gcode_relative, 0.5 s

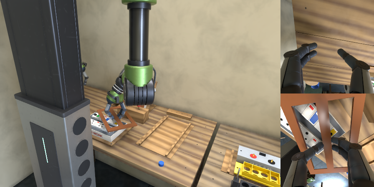R 237 -11 108, 0 0 -100, 79 -61 0, 17, tips 0 -17 144, 12 17 146, -12 17 146. L 471 470 123, 0 0 -100, 9 -100 0, 54, tips 0 36 146, 12 -34 147, -12 -35 147. Base. Camera -527 -574 676, 80 44 -41, 49 -87 3

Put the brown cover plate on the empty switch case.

T1 G91 G1 X-12.4 Y60.2 Z-18.1 A0.0 B-0.1 C27.9 S2.9
T2 G91 G1 X0.1 Y0.4 Z-0.2 A0.0 B0.0 C0.0 S53.5
